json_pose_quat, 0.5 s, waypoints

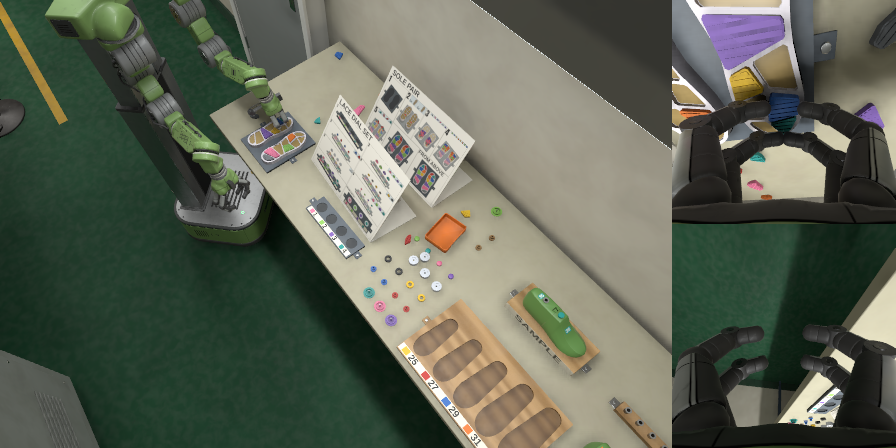R 370 -435 68, 17 -10 -98, 49 87 0, 37, tips 18 -27 131, 18 26 131, -18 26 131, -18 -26 131. L 434 -30 32, 17 12 -98, -55 83 0, 25, tips 18 20 132, 18 -21 131, -18 -7 130, -18 6 130. Base. Camera 996 -1274 1593, -15 46 -88, 98 17 -8
{"right": {"position": [0.370, -0.435, 0.068], "rotation": [0.097, 0.253, 0.962, -0.026], "gripper": 0.037, "thumb": [0.018, -0.027, 0.131], "index": [0.018, 0.026, 0.131], "middle": [-0.018, 0.026, 0.131], "ring": [-0.018, -0.026, 0.131]}, "left": {"position": [0.434, -0.030, 0.032], "rotation": [0.097, -0.286, 0.953, 0.031], "gripper": 0.025, "thumb": [0.018, 0.020, 0.132], "index": [0.018, -0.021, 0.131], "middle": [-0.018, -0.007, 0.130], "ring": [-0.018, 0.006, 0.130]}, "base": [0.000, 0.000, 0.000]}

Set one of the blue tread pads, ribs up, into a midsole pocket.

{"right": {"position": [0.370, -0.435, 0.067], "rotation": [0.098, 0.253, 0.962, -0.027], "middle": [-0.018, 0.026, 0.130], "ring": [-0.018, -0.026, 0.130]}, "left": {"position": [0.434, -0.030, 0.038], "rotation": [0.096, -0.286, 0.953, 0.026], "gripper": 0.038, "thumb": [0.018, 0.027, 0.131], "index": [0.018, -0.029, 0.131], "middle": [-0.018, -0.021, 0.130], "ring": [-0.018, 0.020, 0.131]}}
